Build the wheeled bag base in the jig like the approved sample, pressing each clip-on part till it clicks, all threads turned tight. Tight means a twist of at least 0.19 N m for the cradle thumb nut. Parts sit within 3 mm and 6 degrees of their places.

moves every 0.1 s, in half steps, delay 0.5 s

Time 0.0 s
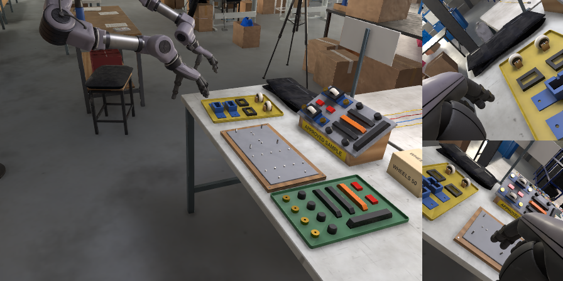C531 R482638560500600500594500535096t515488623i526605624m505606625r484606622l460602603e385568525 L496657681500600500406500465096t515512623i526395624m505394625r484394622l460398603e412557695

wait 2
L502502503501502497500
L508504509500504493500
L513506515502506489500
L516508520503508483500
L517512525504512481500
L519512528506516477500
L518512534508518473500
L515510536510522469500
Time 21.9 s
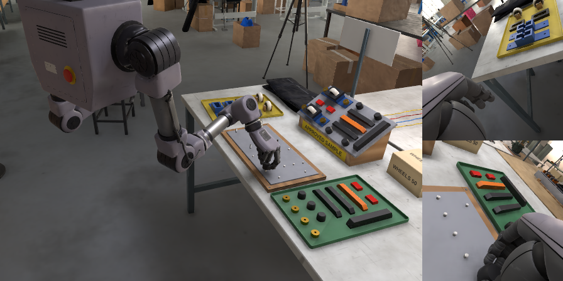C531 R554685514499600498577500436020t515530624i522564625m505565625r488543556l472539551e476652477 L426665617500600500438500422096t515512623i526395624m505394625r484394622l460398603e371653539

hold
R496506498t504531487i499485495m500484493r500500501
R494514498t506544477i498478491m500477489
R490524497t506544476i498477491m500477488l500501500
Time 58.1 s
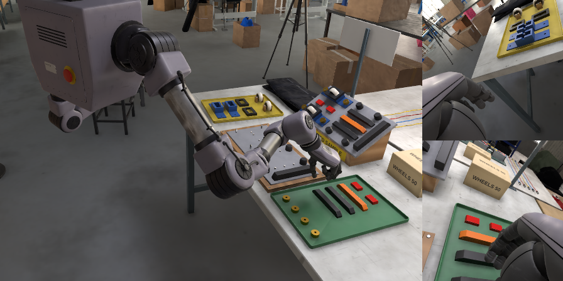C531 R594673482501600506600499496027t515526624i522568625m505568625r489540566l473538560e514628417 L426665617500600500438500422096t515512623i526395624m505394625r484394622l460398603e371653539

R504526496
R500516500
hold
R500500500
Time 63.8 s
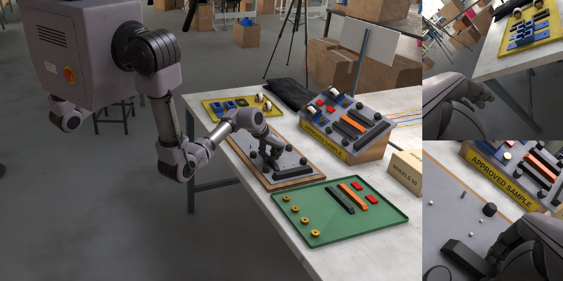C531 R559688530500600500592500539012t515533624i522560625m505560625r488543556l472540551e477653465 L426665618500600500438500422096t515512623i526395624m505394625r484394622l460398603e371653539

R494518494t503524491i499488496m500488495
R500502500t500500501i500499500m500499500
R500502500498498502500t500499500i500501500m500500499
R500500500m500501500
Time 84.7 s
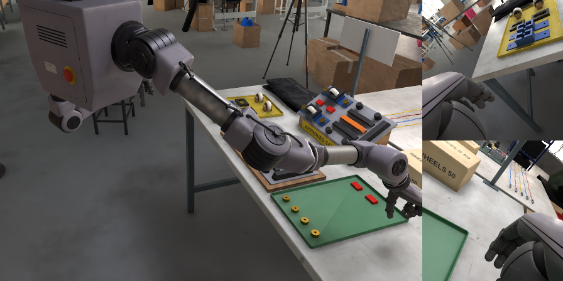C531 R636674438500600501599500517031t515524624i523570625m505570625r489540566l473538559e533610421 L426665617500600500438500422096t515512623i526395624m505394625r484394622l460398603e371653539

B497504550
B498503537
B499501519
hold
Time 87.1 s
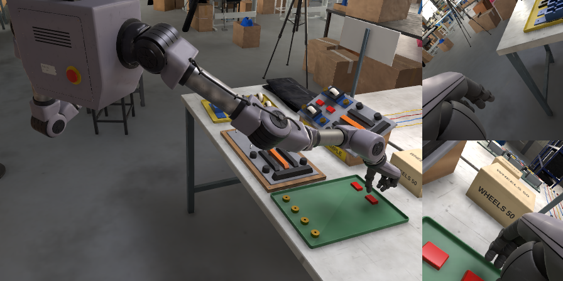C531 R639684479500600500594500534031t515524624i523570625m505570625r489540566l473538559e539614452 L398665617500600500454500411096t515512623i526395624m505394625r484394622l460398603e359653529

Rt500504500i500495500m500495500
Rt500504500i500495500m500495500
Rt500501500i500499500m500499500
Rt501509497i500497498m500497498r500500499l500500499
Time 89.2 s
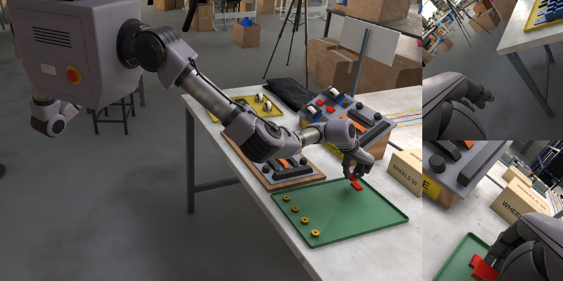C531 R622680496500600500594500534017t515531624i522563626m505562625r488542556l473539552e533618440 L398665617500600500454500411096t515512623i526395624m505394625r484394622l460398603e359653529

R426492581
R427494579
R427496579500498500500
R426496581
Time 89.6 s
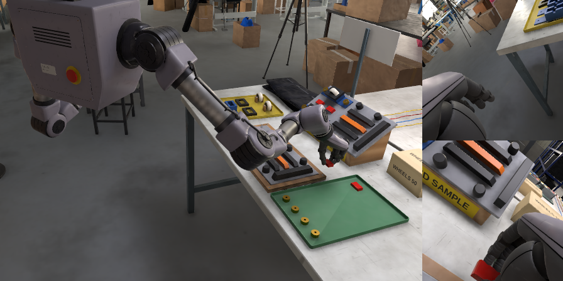C531 R606678513500600500594500534017t515531624i522563626m505562625r488543556l472540551e528626443 L398665617500600500454500411096t515512623i526395624m505394625r484394622l460398603e359653529

R426498581
R426500581
R426502581
R429506577
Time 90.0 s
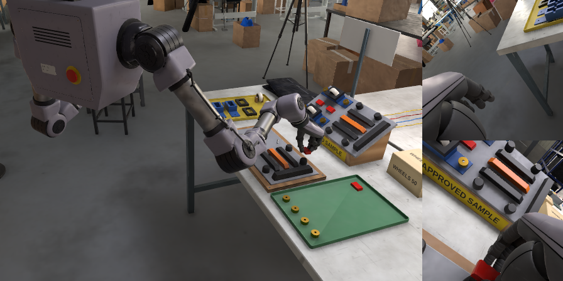C531 R590676530500600500594500534017t515531624i522563626m505562625r488543556l472540551e518638456 L398665617500600500454500411096t515512623i526395624m505394625r484394622l460398603e359653529

R431514573
R439526564
R453532550
R476532527
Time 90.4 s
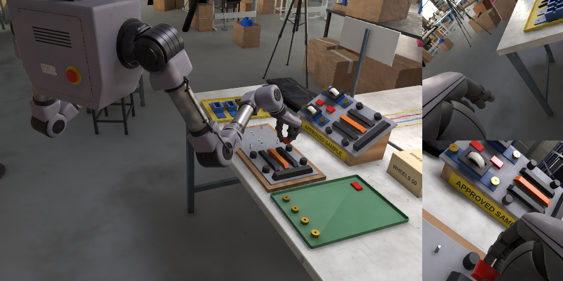C531 R574675547500600500594500535017t515531624i522563626m505562625r488543556l472540551e503647475 L398665617500600500454500411096t515512623i526395624m505394625r484394622l460398603e359653529

R495526507
hold
R500504498
hold
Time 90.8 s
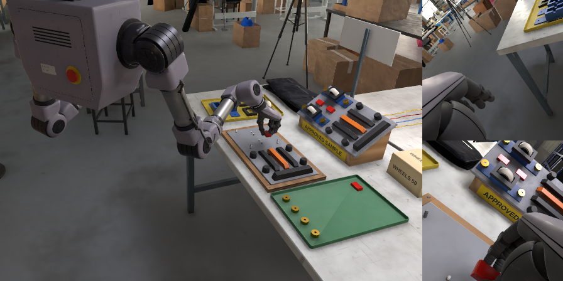C531 R559678563500600500594500535017t515531624i522563626m505562625r488543556l472540551e488649491 L398665617500600500454500411096t515512623i526395624m505394625r484394622l460398603e359653529

R500500500
R500502500502498498500
R500512500503492492500
R496520499504490488500
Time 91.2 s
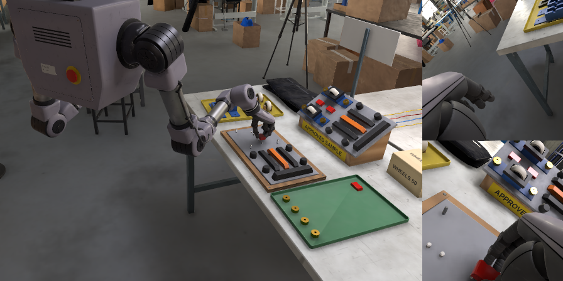C531 R556683566500600500594500535017t515531624i522563626m505562625r488543556l472540551e485649493 L398665617500600500454500411096t515512623i526395624m505394625r484394622l460398603e359653529

R496522499503494492500
R500518502
hold
hold
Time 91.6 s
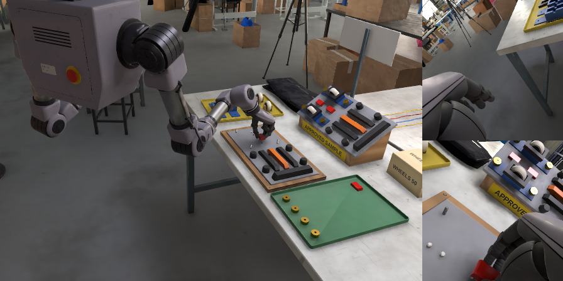C531 R556684566500600501594499535017t515531624i522563626m505562625r488543556l472540551e485649493 L398665617500600500454500411096t515512623i526395624m505394625r484394622l460398603e359653529

hold
R496510497t503524491i499487495m500489495
R495520493t505538482i498480492m500482492r500500501l500500501
R489532490t507544476i498476489m500479489
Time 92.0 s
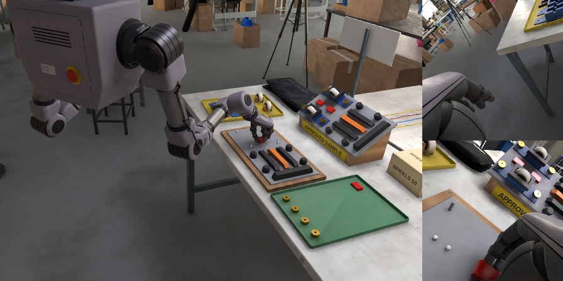C531 R556688567506600503592494540017t515531624i522563626m505562625r488543556l472540551e482650490 L398665617500600500454500411096t515512623i526395624m505394625r484394622l460398603e359653529

R486544486t507544476i498475489m500477488
R486548486t507543475i498475489r500500499
Rl500500499
hold
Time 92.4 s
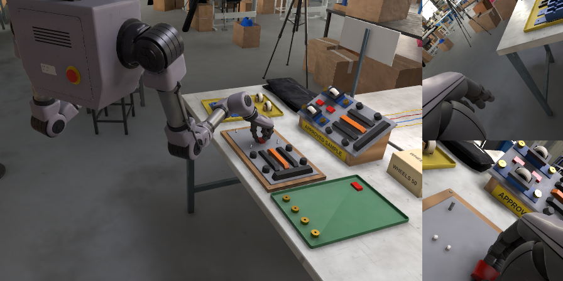C531 R556689567506600503592494540017t515531624i522563625m505562625r488543556l472540551e482650490 L398665617500600500454500411096t515512623i526395624m505394625r484394622l460398603e359653529

hold
R493524493t504533484i498480492m500482491
R498506498t501512496i499493498m500493497
R500500500t500499500i500501500m500499500
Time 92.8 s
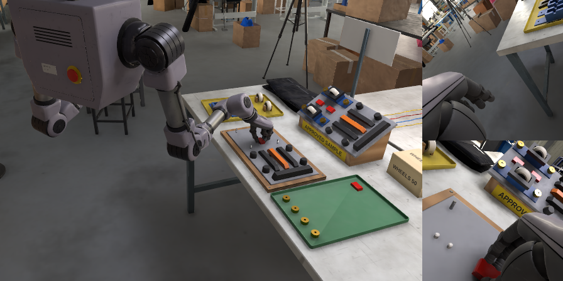C531 R555689566506600504591492540015t515533623i522564626m505563625r488543556l472540551e481651489 L399665617500600500454500411096t515512623i526395624m505394625r484394622l460398603e359653529

Rm500501500
Rt500500499
R498500500t500500499i500501500m500501500
R502486500497506506500t500498500i500503500m500502500
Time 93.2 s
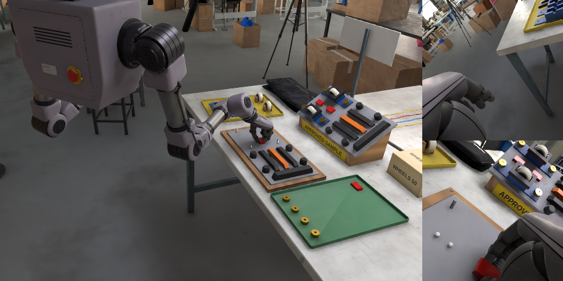C531 R555689566506600503592494540015t515533623i522564626m505563625r488543555l472540551e482651489 L398665617500600500454500411096t515512623i526395624m505394625r484394622l460398603e359653529

R504474501494510511500t501503500i500495498m500496498r500497510l501498509
R504478501497506510500t502521494i499484495m500486494r500498508l501498507
R502492500499502504500t505536484i498476492m500479490r500499504l500499504
Rt499493502i500503501m500502501r500500504l500500503
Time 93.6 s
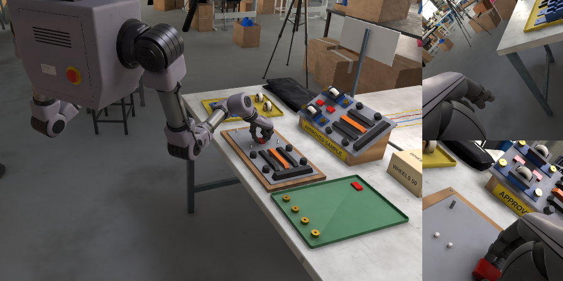C531 R555689566506600503592494540020t515531623i522566626m505565626r488543555l472540551e482650490 L398665617500600500454500411096t515512623i526395624m505394625r484394622l460398603e359653529

Rt499485506i501506503m500506505
Rt499488506i500502502m500504505
Rt500498502i500499501
Rt500505500i500496500m500495500
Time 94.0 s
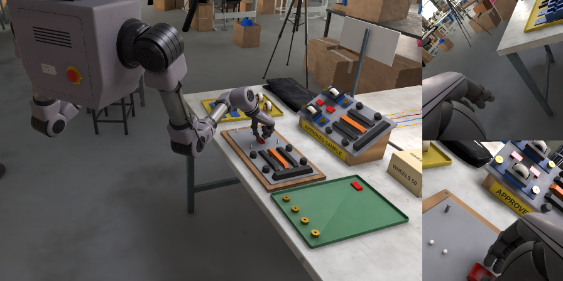C531 R556685566500600500593500536002t516541620i521557623m505558622r489540563l473538557e484649492 L398665617500600500454500411096t515512623i526395624m505394625r484394622l460398603e359653529

Rt500505500i500496500m500495500
Rt500504500i500496500m500495500
Rt500504500i500496500m500495500
Rt500504500i500495500m500497500
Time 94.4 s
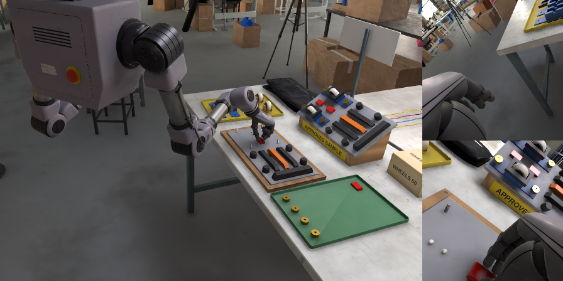C531 R556685566500600500594500535011t515533624i522560625m505559625r489540566l473538559e485649493 L398665617500600500454500411096t515512623i526395624m505394625r484394622l460398603e359653529

R500502500t500504500
R496512497t501508497i500495498m500495498r500500499
R493526493t503526488i499486494m500487493r500500497l500500498
R488538488t504533483i499483492m500485491
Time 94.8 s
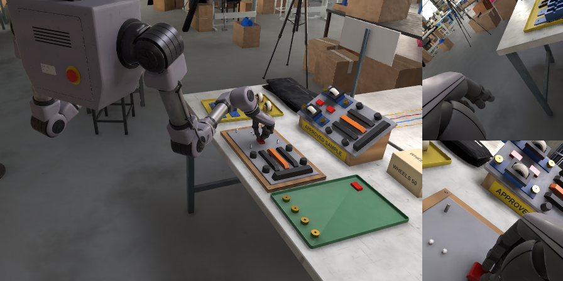C531 R556685566500600500594500535000t515539624i521555625m505553625r489540566l473538560e484649493 L398665617500600500454500411096t515512623i526395624m505394625r484394622l460398603e359653529

R482552481t507543472i498477488m500481486r500500497l500500497
R482556481r500500497
Rl500500498
Rr500500497l500500498
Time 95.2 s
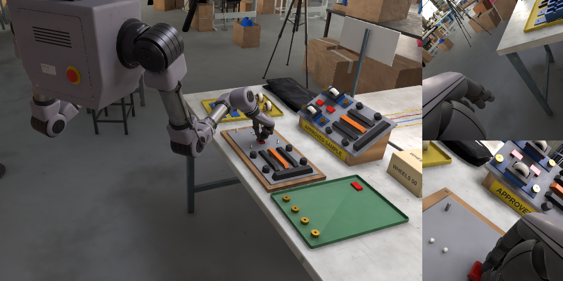C531 R556686566500600501594499535000t515541624i521552625m505549625r489540566l473538559e484649492 L398665617500600500454500411096t515512623i526395624m505394625r484394622l460398603e359653529

Rt507538476i498479489m500485490r500500497l500500498
R482550483t506536479i498480490m500486491l500500498
R491528491t504525487i499488494m500495495r500500501l500501500
R498506498t501500498i501506500m500511501r500500505l500500503
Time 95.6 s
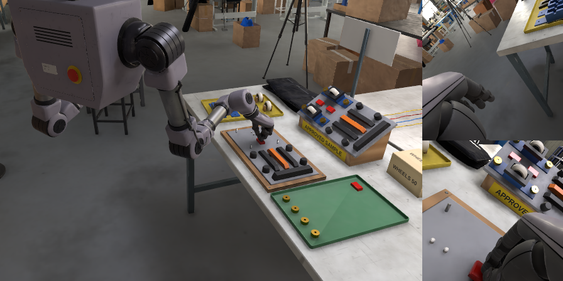C531 R555687566502600503593497535000t515545623i521551625m505545623r489540562l473538556e482650490 L399665617500600500454500411096t515512623i526395624m505394625r484394622l460398603e359653529

R500502500t500482502i502519502m500517502r500499506l500499505
R502500500t500480502i502517501m500519502r500500506
R502486500i501516501m500515502l500500503
R505474497i501510500m500508501
R521462481i500502500
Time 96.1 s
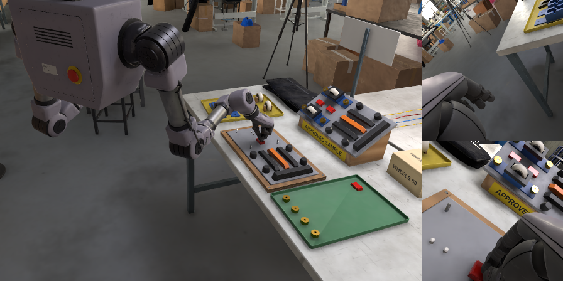C531 R555687566501600503594498535000t515545623i521551625m505545623r489540559l473538554e483650491 L399665617500600500454500411096t515512623i526395624m505394625r484394622l460398603e359653529

R544458462t501500500i500498500m500499500
R562464444t500498500i500499500m500502500
R572472435
R574482432
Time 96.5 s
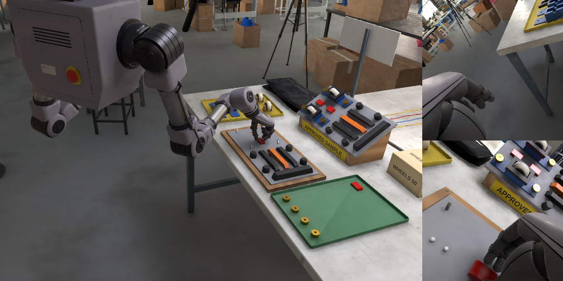C531 R555685566500600500594500535024t515528625i522567626m505566625r489540566l473537559e484649492 L398665617500600500454500411096t515512623i526395624m505394625r484394622l460398603e359653529

R574486432i500501500
R574488432500502500500
R576490432
R576494430
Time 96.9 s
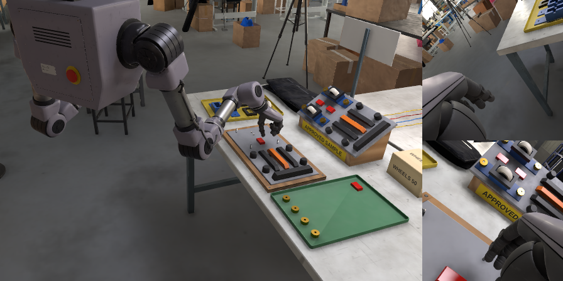C531 R564677559500600500594500535028t515525625i522569625m505568625r489540566l473538560e493649486 L398665617500600500454500411096t515512623i526395624m505394625r484394622l460398603e359653529

R574494432
R574496432
R576498430
R576498430
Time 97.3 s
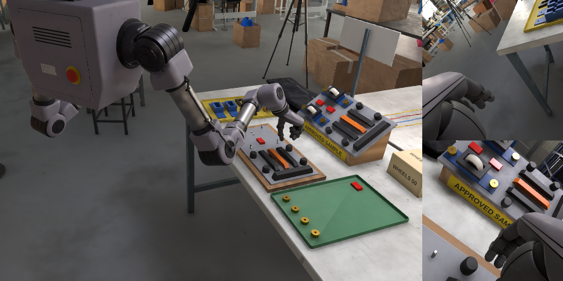C531 R580674544500600500594500535031t515524625i523570625m505570625r489540566l473538560e509644471 L398665617500600500454500411096t515512623i526395624m505394625r484394622l460398603e359653529

R576500432
R576502432
R574506432500502498500
R574510432
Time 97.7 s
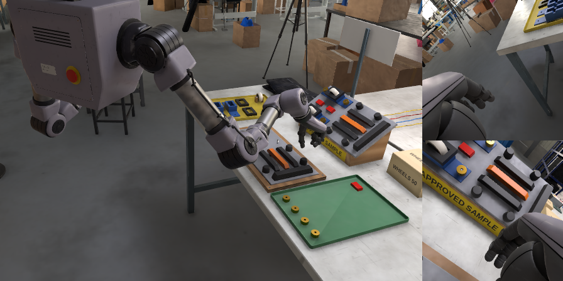C531 R596672529500600500594500535032t515524625i523570625m505570625r489540566l473538560e522634457 L398665617500600500454500411096t515512623i526395624m505394625r484394622l460398603e359653529

R574516433
R565526440
R551534453
R528536474
